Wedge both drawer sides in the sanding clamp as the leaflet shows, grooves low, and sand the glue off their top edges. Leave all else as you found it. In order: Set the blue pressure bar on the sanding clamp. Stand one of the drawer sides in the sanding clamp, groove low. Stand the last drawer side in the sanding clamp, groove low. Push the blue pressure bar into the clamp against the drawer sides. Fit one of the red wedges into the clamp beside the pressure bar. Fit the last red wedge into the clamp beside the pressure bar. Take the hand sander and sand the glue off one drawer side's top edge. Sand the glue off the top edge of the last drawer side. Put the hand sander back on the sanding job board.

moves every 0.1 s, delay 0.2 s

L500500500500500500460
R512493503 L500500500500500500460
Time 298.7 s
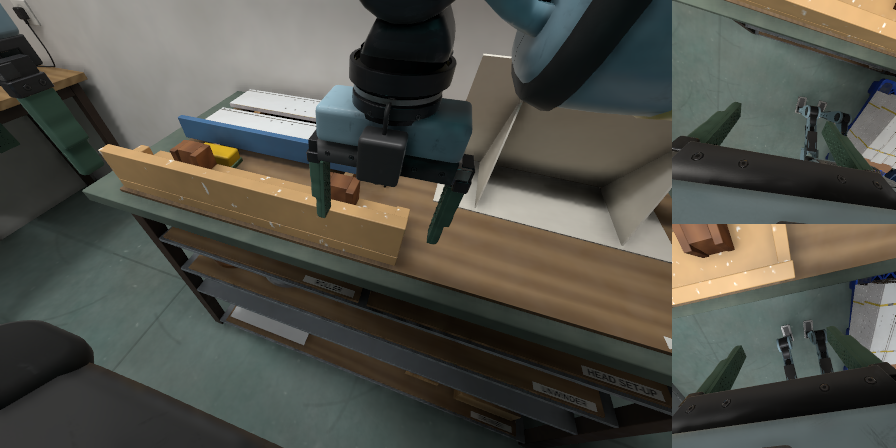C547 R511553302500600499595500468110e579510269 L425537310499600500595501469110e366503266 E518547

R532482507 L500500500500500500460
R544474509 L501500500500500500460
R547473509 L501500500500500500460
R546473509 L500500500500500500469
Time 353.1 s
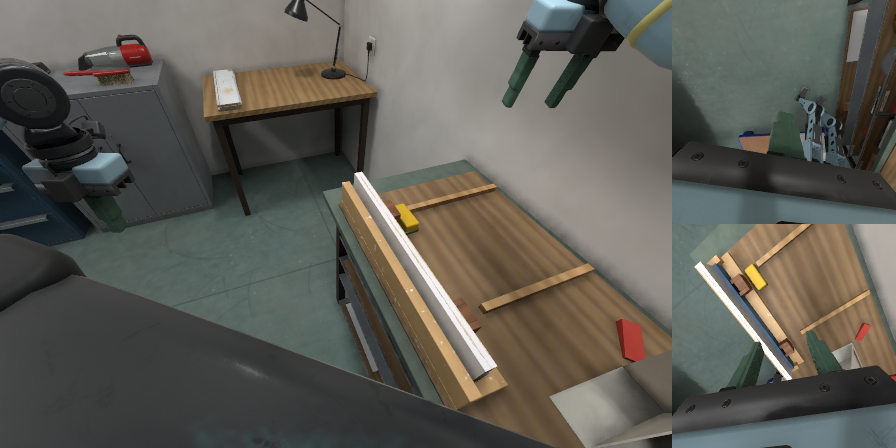C547 R577545359500600509600501498058e582524286 L404586329500599489600500500000e359538273 E518547

E429504
E404505
E396505
E410504
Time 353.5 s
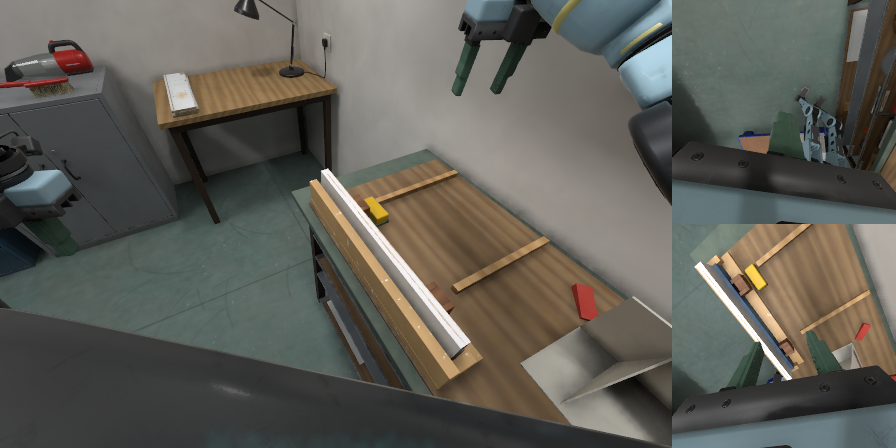C547 R551545372498600509599501517058e570524300 L387586310502599489598500518000e354538246 E508548

E441503
hold
hold
hold
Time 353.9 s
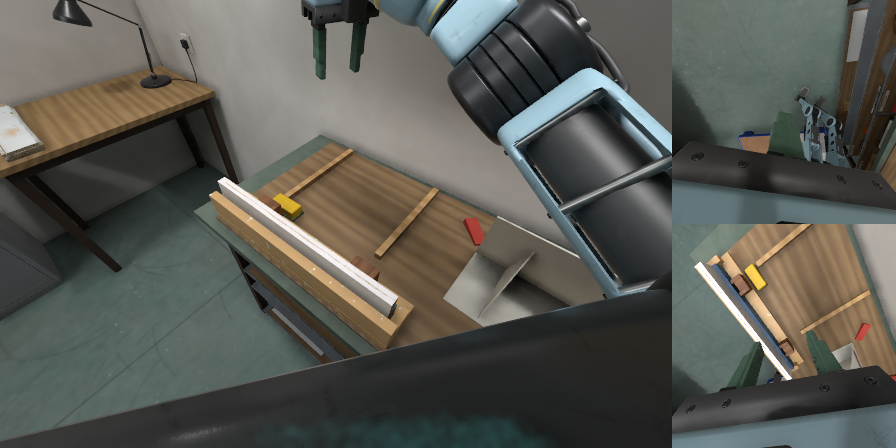C548 R498545381495600507586501550058e541524321 L367585265506599490585500552000e358538194 E487549

hold
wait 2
R514506497500503500500
R528513494500507500500e544522514
R537518493500509500500e553520512
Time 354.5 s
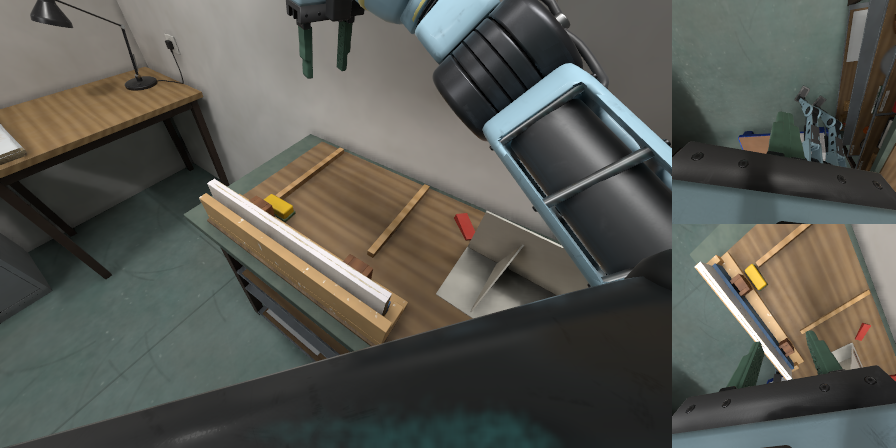C548 R495545381495600507585501552058e539524322 L366585262506599490584500554000e359538191 E486549

R542520491499510499500e556518506
R547523489499511499500e561513501
R551526488499512499500e566506494
R553524487499513500500e565497487
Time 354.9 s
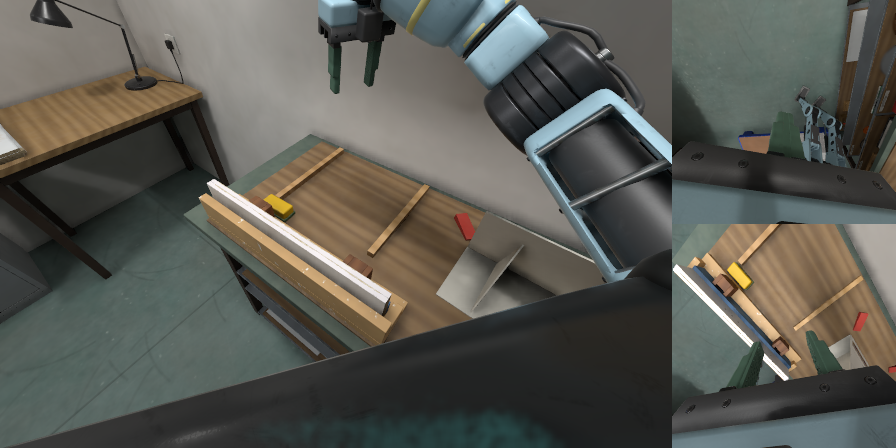C548 R509552378497600509591500541058e560533326 L366585262506599490584500554000e359538191 E486549

R553526487499513500500e560495483
R552526488499513499500e554502481
R551526488499513499500e547511481
R551524488500513500500e544514479
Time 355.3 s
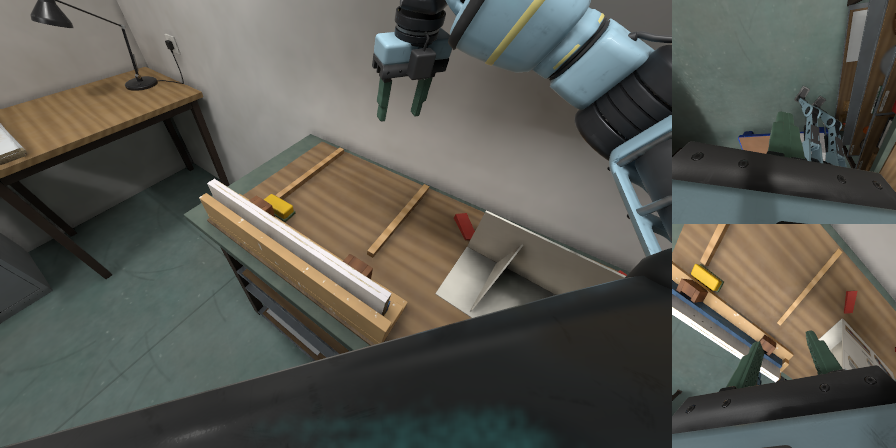C548 R532563373499600509597499523058e588533322 L366585263506599490584500554000e358538191 E486549

R552524488500512500500e542513476
R551525488500512499500e538512474
R551525489500513499500e535510472
R551524489501512499500
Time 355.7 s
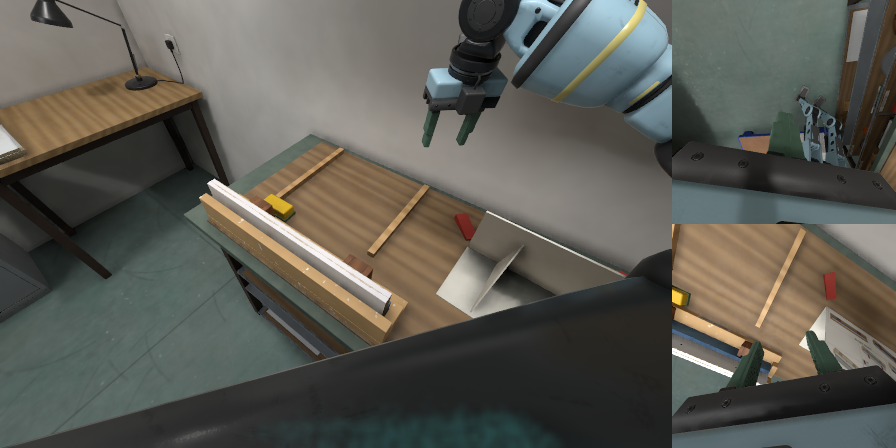C548 R555574367502600509600498504058e609538312 L366585262506599490584500554000e359538191 E486549

R551525488500512499500
R550524489500512500500
R551525489501513500500
R551525488501513499500
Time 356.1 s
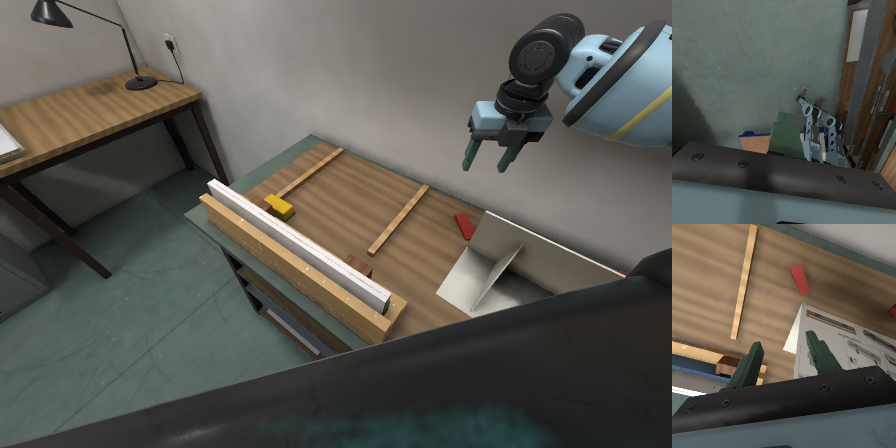C548 R578585362505600509599496485058e623543300 L366585263506599490584500554000e359538191 E486549

R551524488501512499500
R551524489501512499500
R551525489501512499500
R551525488501512499500
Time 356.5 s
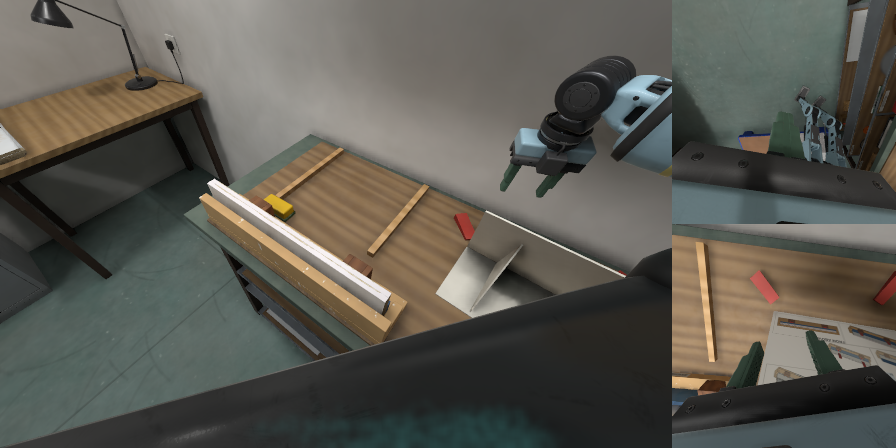C548 R600596357507599509594496466058e634545286 L366585263506599490584500554000e359538191 E486549

R551524488502513499500
R551524489502513500500
R550525489501512500500
R550525489501512499500
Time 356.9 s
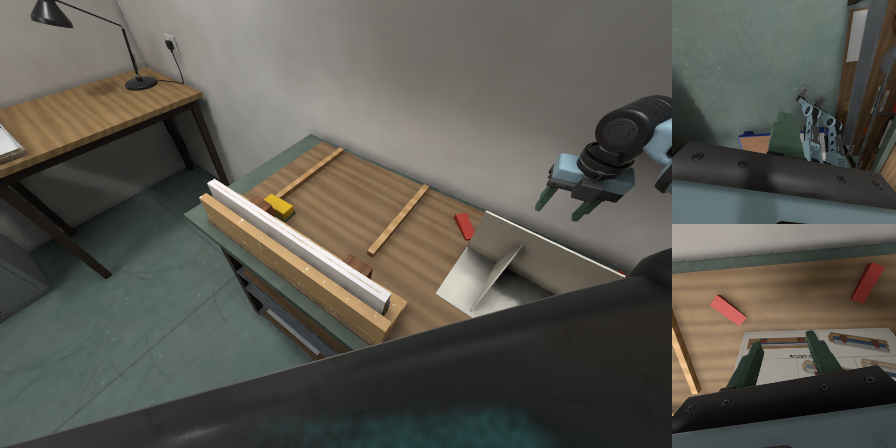C548 R623607352510599509586496448058e639545274 L366585263506599490584500554000e359538191 E486549

R551525488502512499500
R551524488502512499500
R550523488502512499500
R548524489502512499500
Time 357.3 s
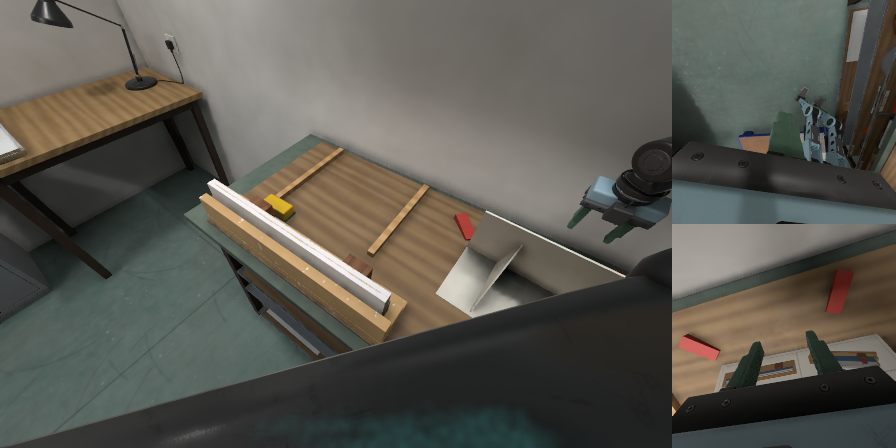C548 R646618347513599509574497433058e641544268 L366585263506599490584500554000e359538191 E486549

R546523490502511499500
R543521491502511500500
R541520490502510500500
R539519491502509499500
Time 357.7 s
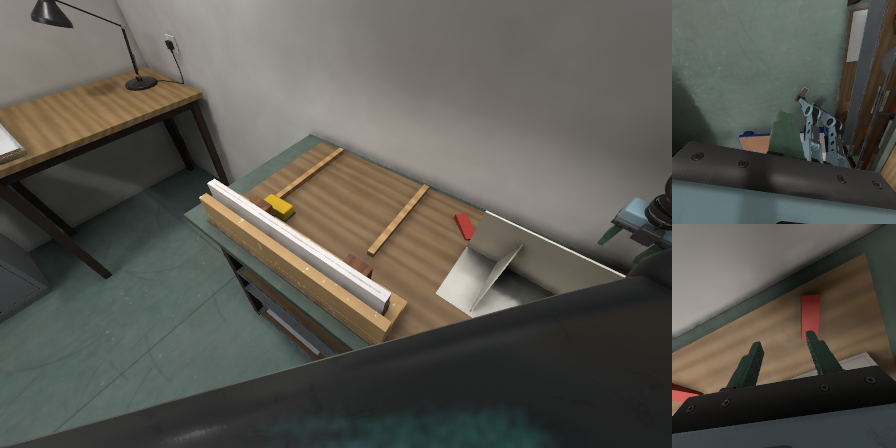C548 R667629342515598509561498421058e641545268 L366585263506599490584500554000e359538191 E486549

R525512494501506499500
R508504498
hold
hold
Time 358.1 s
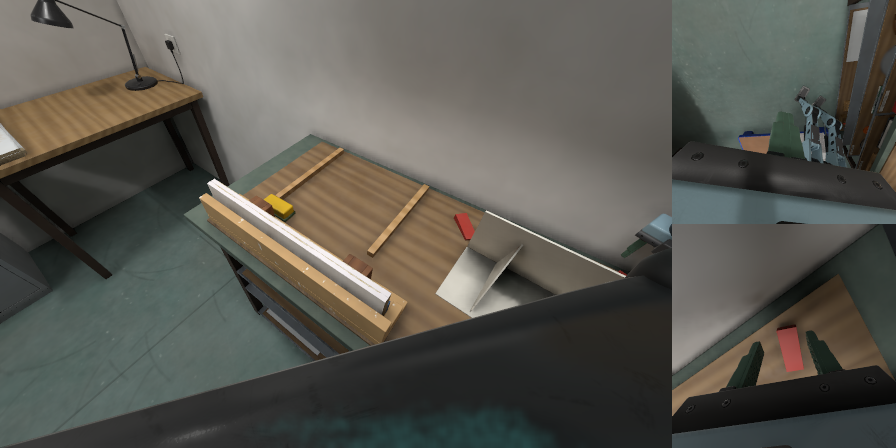C548 R683636338517598510550500413058e639549273 L366585263506599490584500554000e358538191 E486549

hold
hold
R499501500
hold
hold
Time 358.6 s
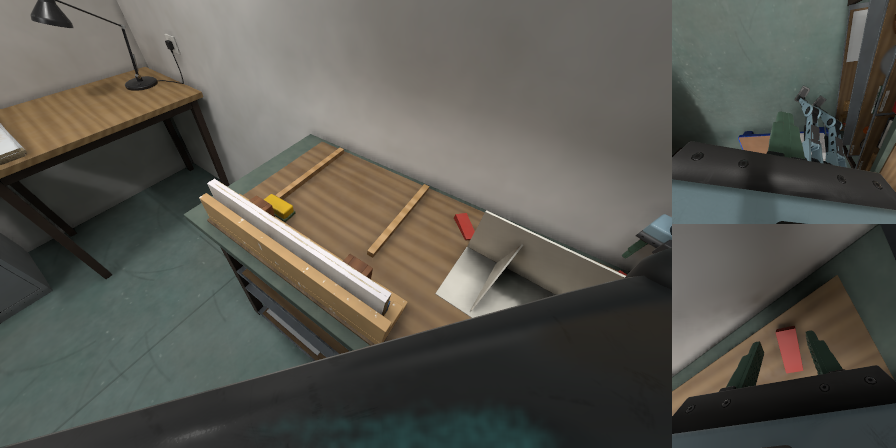C548 R683636338517598510550500413058e639549273 L366585263506599490584500554000e359538191 E486549

hold
R500514499500501500500
R500527498
R500528498500501500500
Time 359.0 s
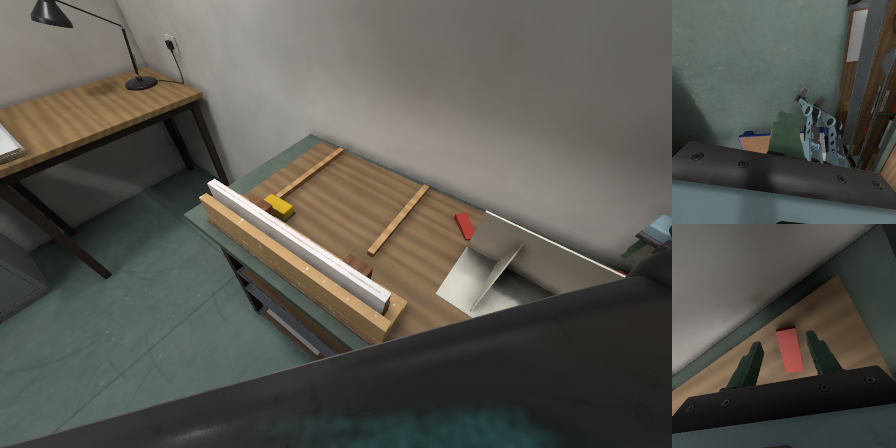C548 R683637338517598510550500413058e639549273 L366585263506599490584500554000e359538192 E486549

R501523498
R500520499
R499517500e495509511
R500510500e497505508
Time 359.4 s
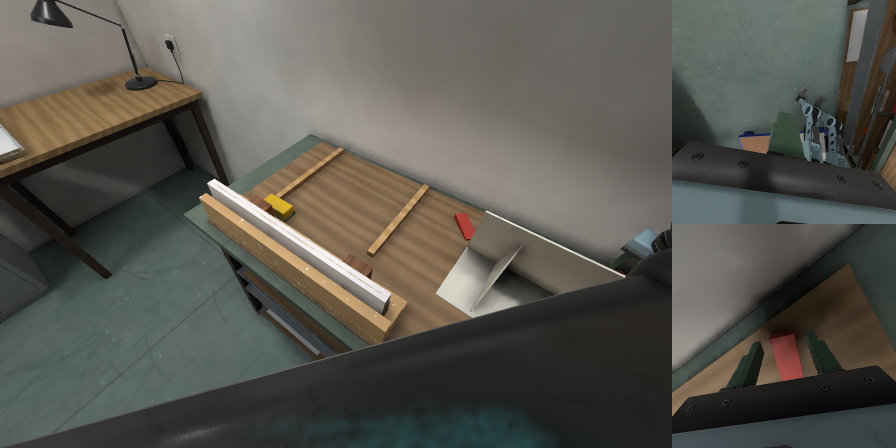C548 R683649337517598509549500413058e637554277 L366585263506599490584500554000e359538191 E486549

Re499501503
hold
hold
R499501500500500500473
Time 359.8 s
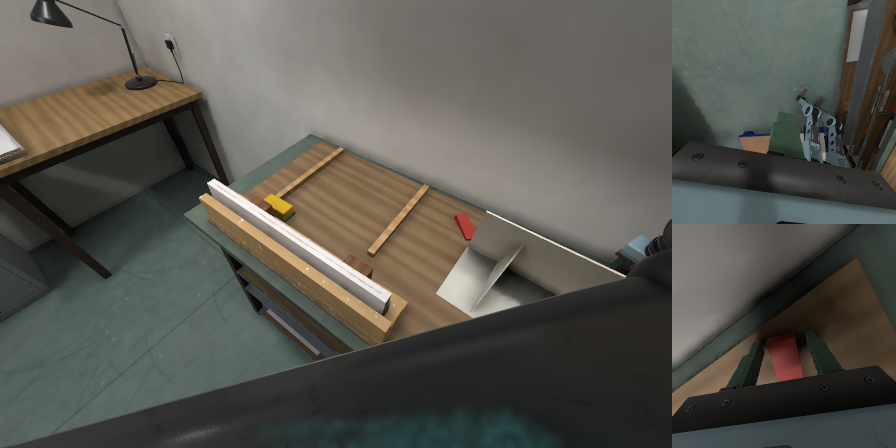C548 R683652337517598510549500413058e636556280 L366585263506599490584500554000e359538191 E486549

R500500500
hold
hold
R500497500
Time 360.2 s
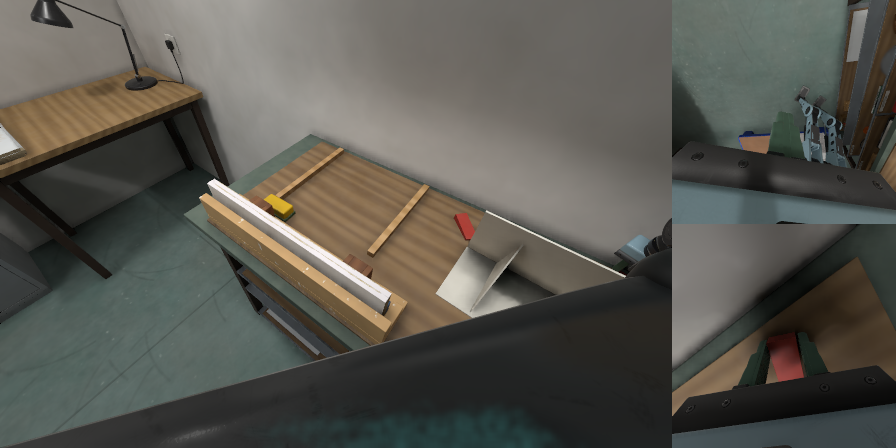C548 R683652337517598510549500413035e636556280 L366585263506599490584500554000e359538191 E486549

R500482500
R498467501
R491464503
R480469506
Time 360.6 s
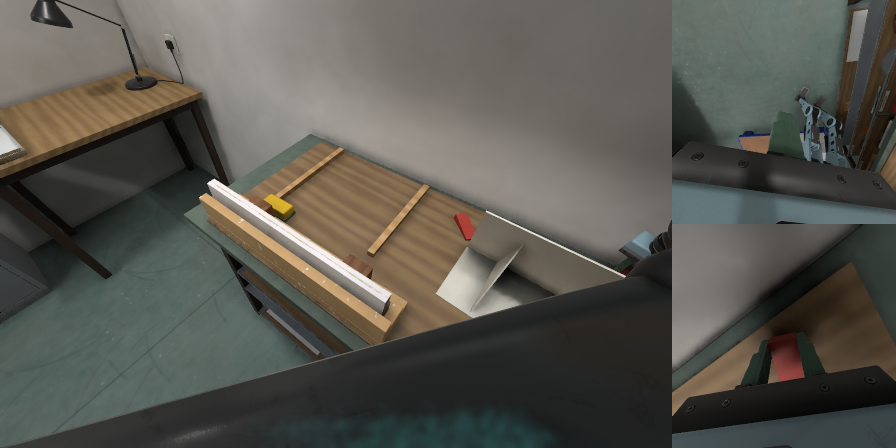C548 R683647337518598510549500413034e637554278 L366585263506599490584500554000e359538191 E486549

R465476510499500499500
R453482514
R447486517500500499500
R446486519
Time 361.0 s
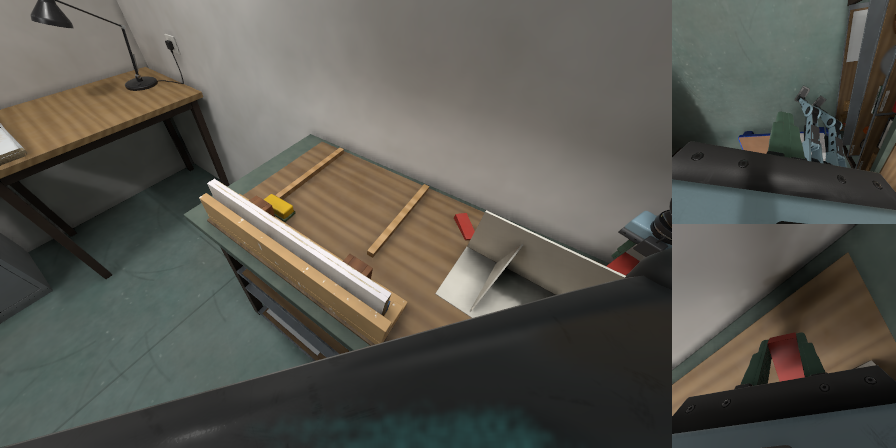C548 R671635341518598509549499413034e640547270 L366585263506599490584500554000e359538192 E486549

R445486521500500499500
R446486523
R447486525
R448485525500500499500
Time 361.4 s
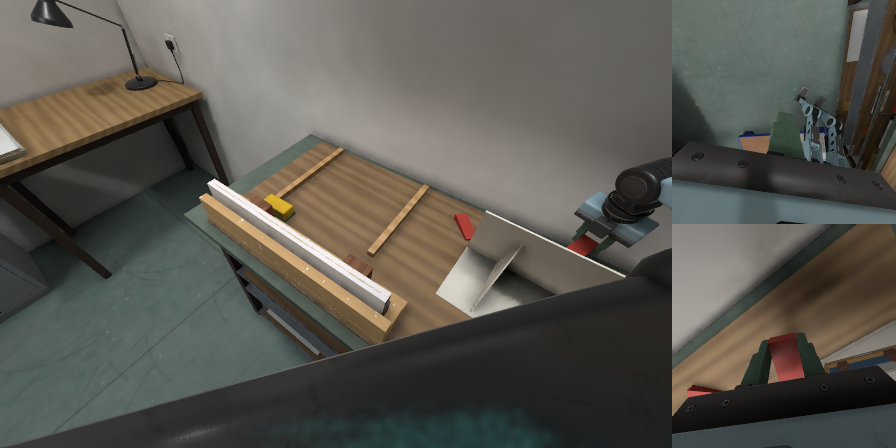C548 R647628349520597509549498413034e640546272 L366585263506599490584500554000e359538192 E486549

R448485526
R448485527e483503532
R447485526
R447485524
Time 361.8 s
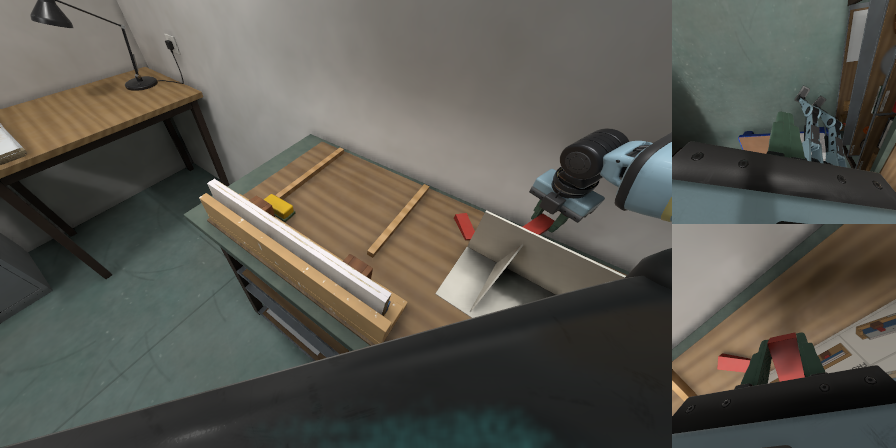C548 R624622361521597509548498413034e635549283 L366585263506599490584500554000e359538191 E486549

R446486520
R444487516
R443489508500500501500
R442491499e479499521
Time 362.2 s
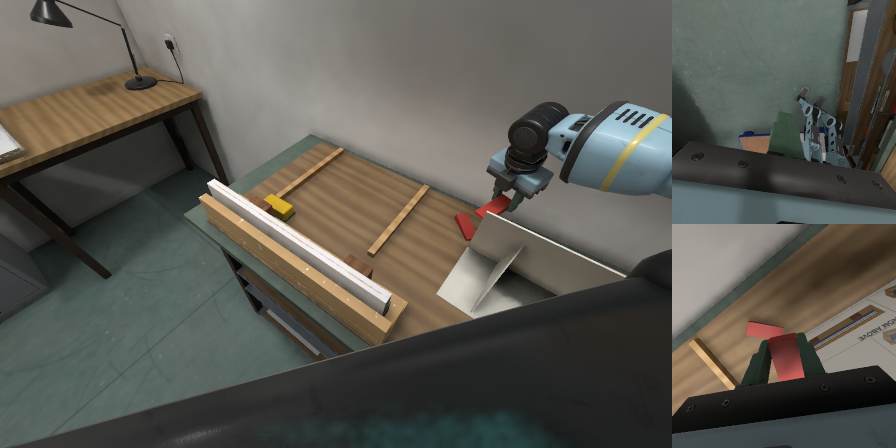C548 R600615370521597509548498413034e625550297 L366585262506599490584500554000e359538191 E486549

R443494488500500501500e483498516
R445497479500500502500e486500512
R451500472
R456501469500500502500
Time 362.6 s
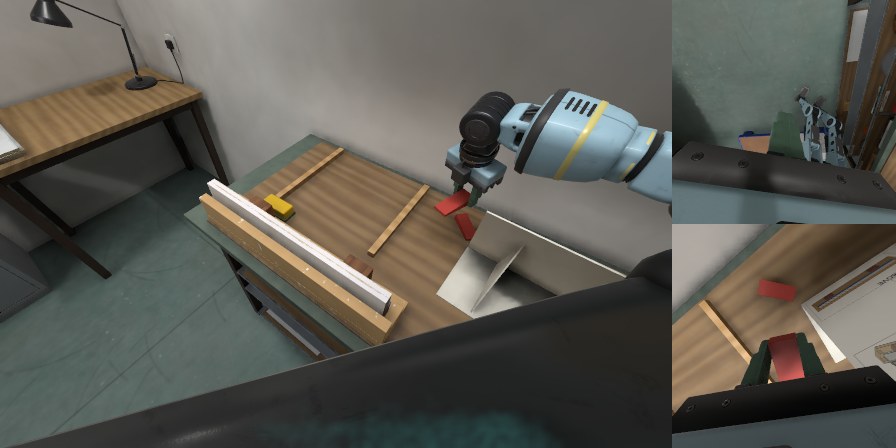C548 R574612368520597509548499413034e616550306 L366585262506599490584500554000e359538191 E486549

R461502467
R466502469499500502500
R480502481
hold
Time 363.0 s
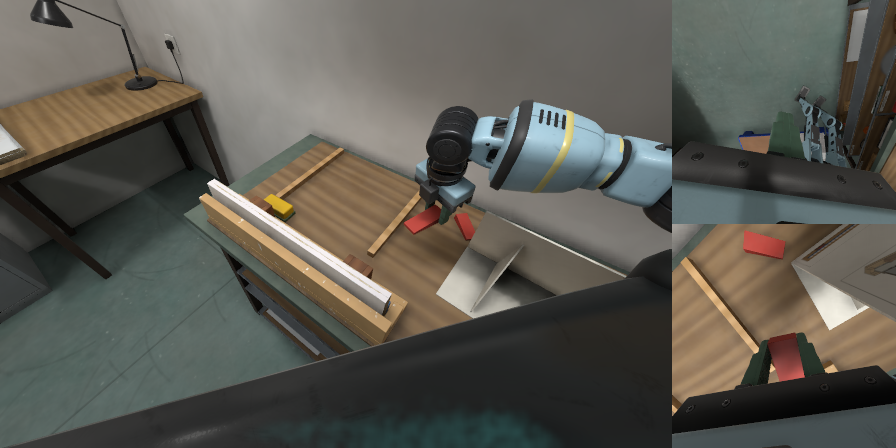C548 R555612355518598510549500413034e612552310 L366585262506599490584500554000e359538191 E486549

hold
hold
hold
hold
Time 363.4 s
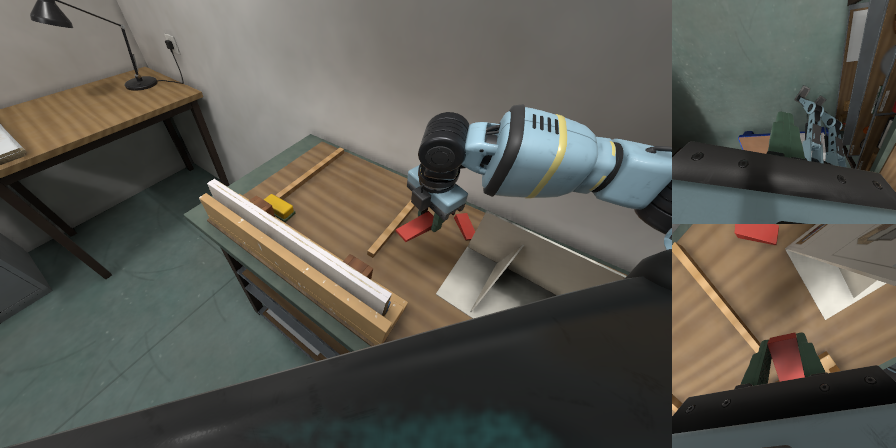C548 R552612351517598509548499412034e610553311 L366585262506599490584500554000e359538191 E486549

B502502500
B507506500
B515512500
B522518499
B529523499
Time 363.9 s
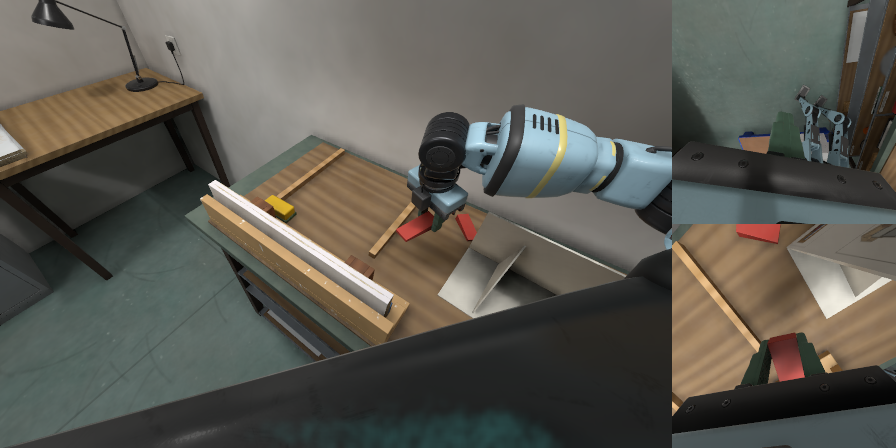C548 R552612352517598509548500413034e610553311 L366585262506599491584500554000e359538191 E486549

B535527499
B539530499
B541533499
B543534499
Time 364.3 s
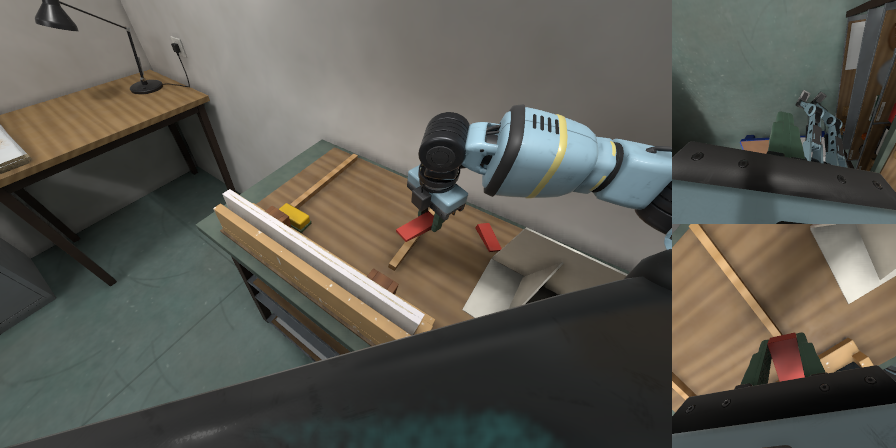C548 R552612352517598509548500413034e612553309 L366585262506599490584500554000e361538190 E486549

B543534499
B541533500
B538531500
B534527499
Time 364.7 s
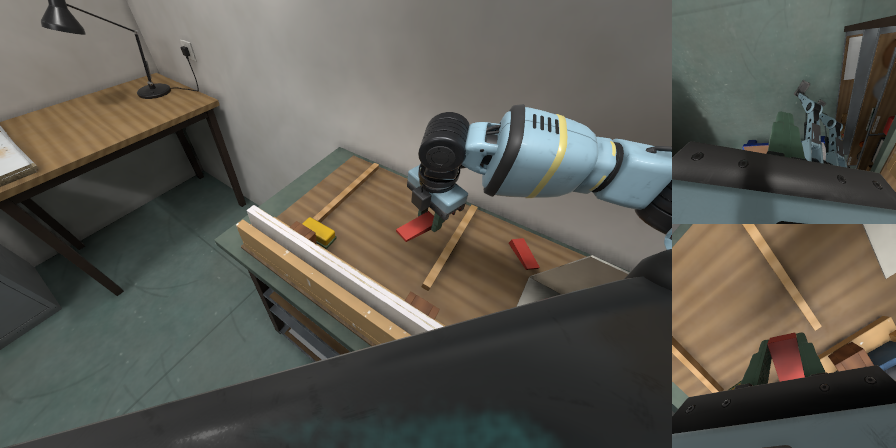C548 R552612352517598509548499413034e613553309 L366585262506599490584500554000e361538189 E486549

B529523499
B523518499
B516512500
B508506500
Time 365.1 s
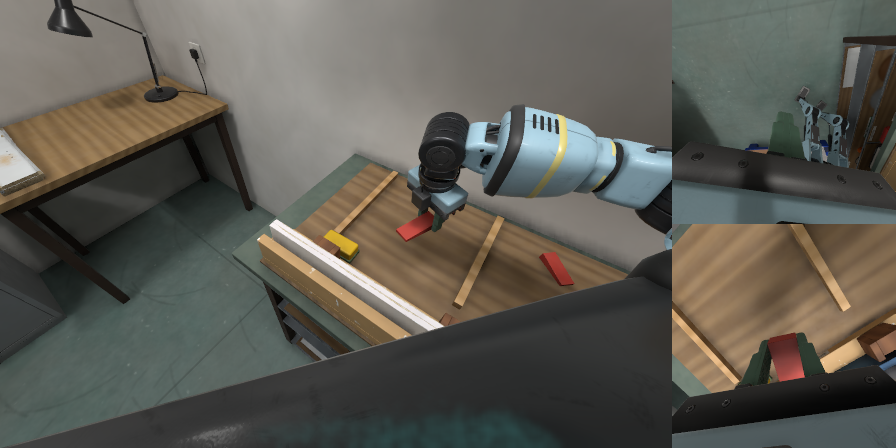C548 R553613351517598509548499412034e612553309 L366585262506599490584500554000e361538190 E486549

hold
hold
hold
hold
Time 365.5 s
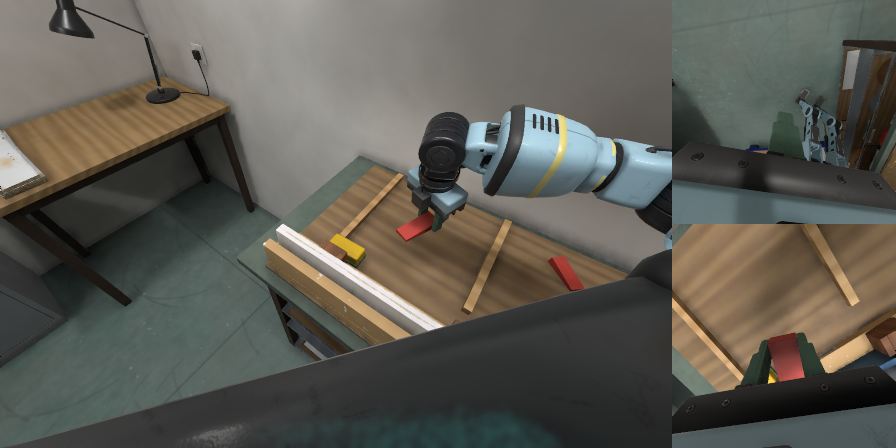C548 R552612352517598509548499412034e610553311 L366585262506599490584500554000e359538191 E486549

hold
hold
hold
hold
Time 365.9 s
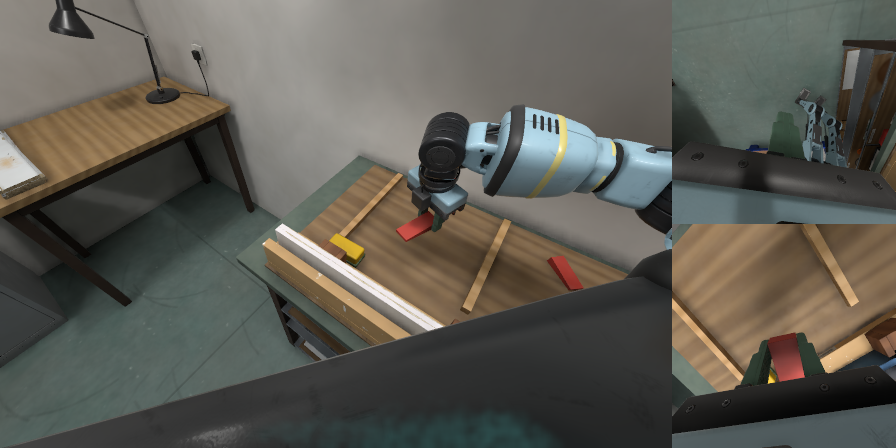C548 R552613351517598509548499413034e611553310 L366585262506599490584500554000e359538191 E486549

R476497503503494497500
R452494506507488494500
R442492507508486492500
R443492506508486493500e448496524
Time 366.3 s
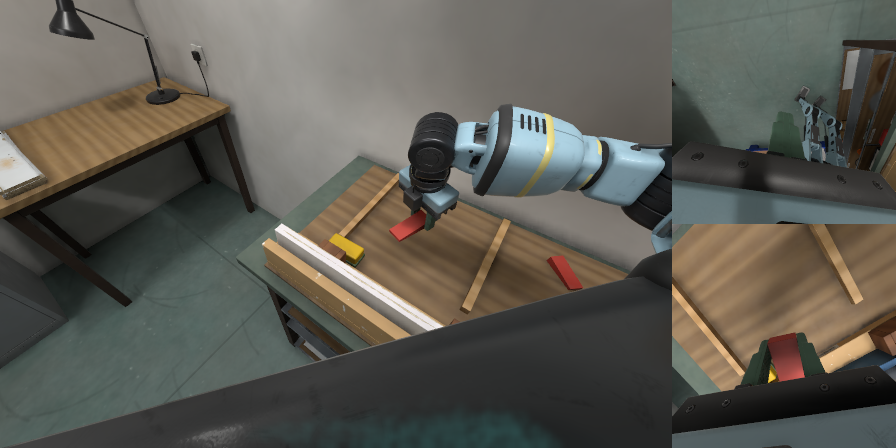C548 R545612353519597513554501416034e607553313 L366585262506599490584500554000e358538191 E486549

R444492506508486493500
R445492506507486492500
R450494505506488492500
R457499504505490493500
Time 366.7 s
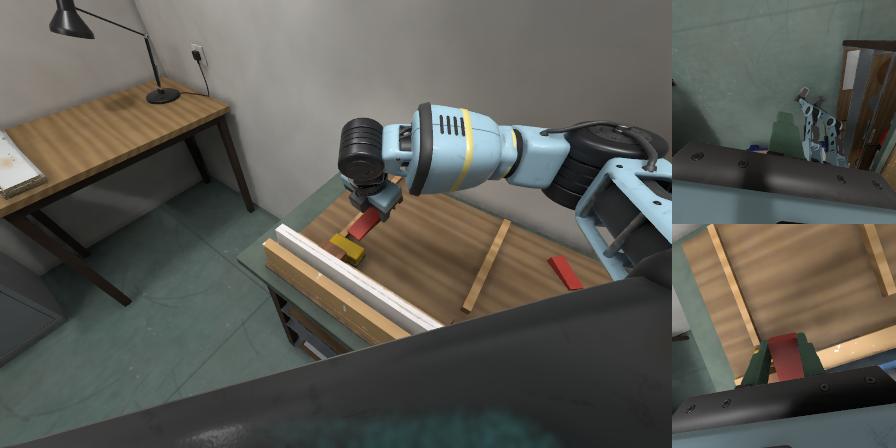C548 R520608356526592529571502430034e584553324 L366585262506599490584500554000e359538191 E486549

R472511501504494496500e470502503
R487524498502497498500
R495531498
R497530497
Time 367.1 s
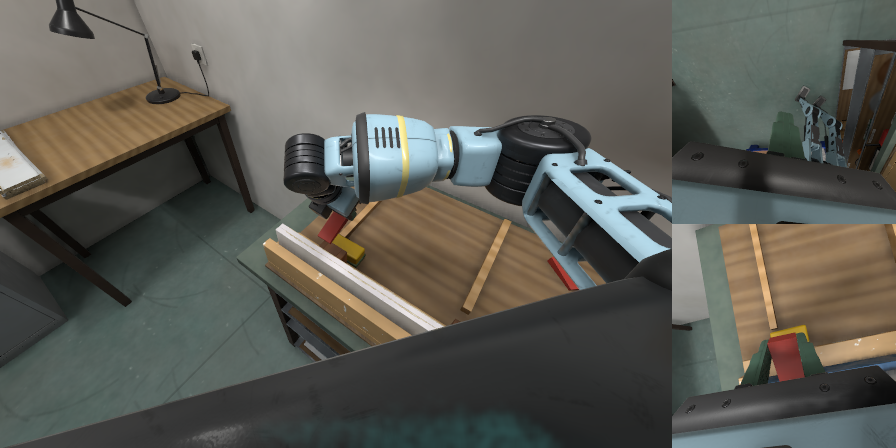C548 R505611357530587539579500439034e565552327 L366585262506599490584500554000e359538191 E486549

R499519498
hold
hold
hold
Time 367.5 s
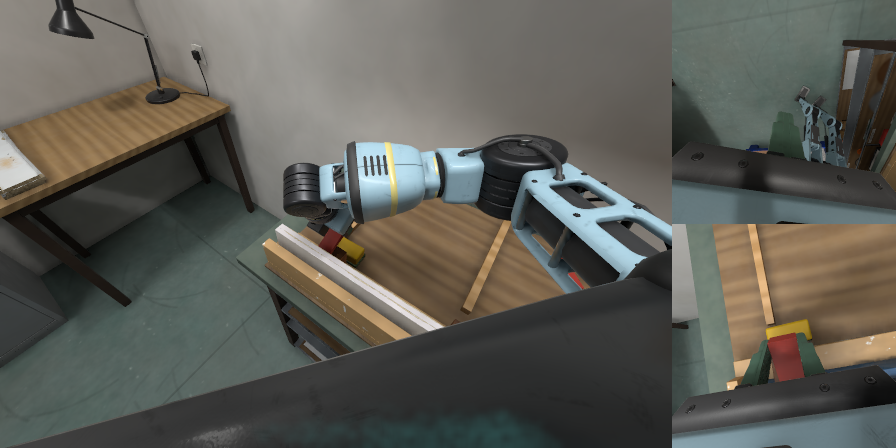C548 R503621356530587539580500439034e562559326 L366585262506599490584500554000e359538191 E486549

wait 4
R501499500
hold
R500500500
hold
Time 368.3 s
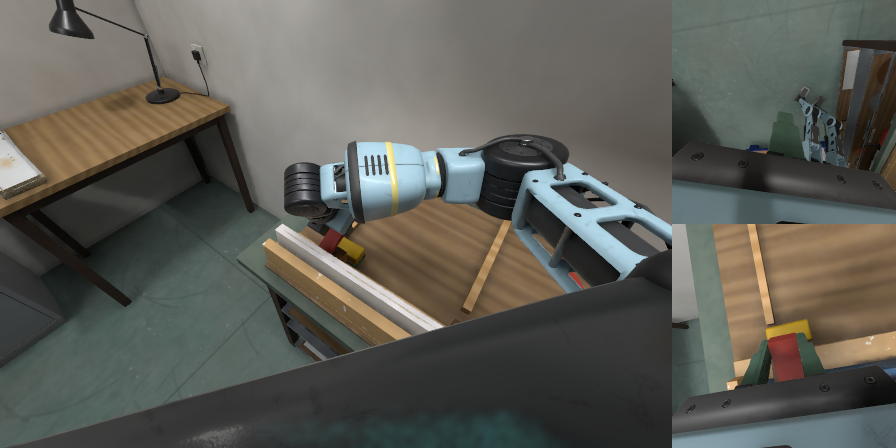C548 R504621356530587539580500439034e562559326 L366585262506599490584500554000e359538191 E486549

R498499498499500501500
R494497495497500502500
R492495493495501503500
R492493492493501504500
R493490492492500506500
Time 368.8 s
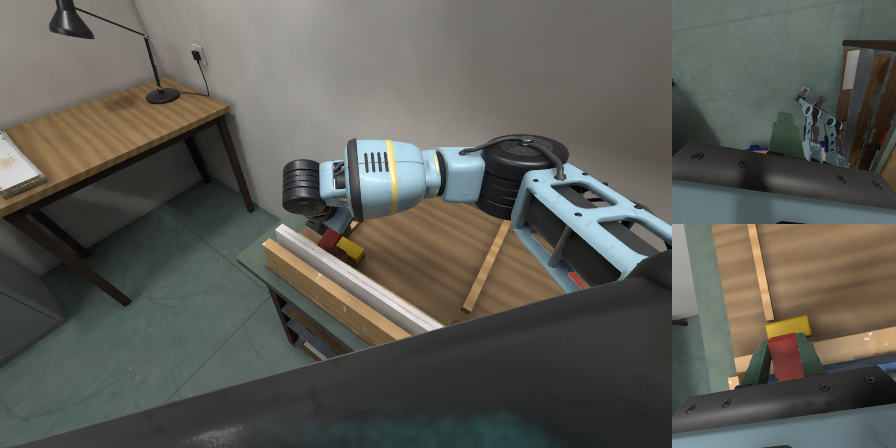C548 R502620354528589536579500439034e562559326 L366585262506599490584500554000e359538191 E486549

R492489491490500507500
R491488490489500508500e506495500
R490488489489500509500e508496500
R491488489488500510500e508499500
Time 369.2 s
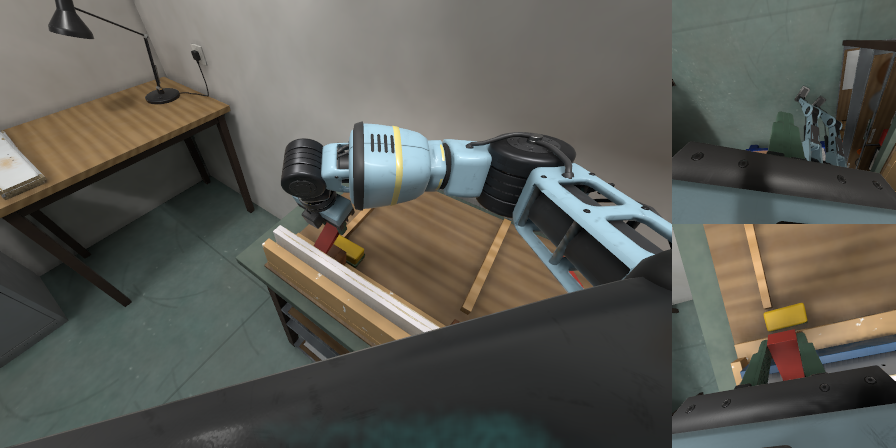C548 R499616351521595524579498439035e563558326 L366585262506599490584500554000e358538191 E486549

R491491488488500510500
R491491488488500509500
R490492487488500509500
R490494487488500509500
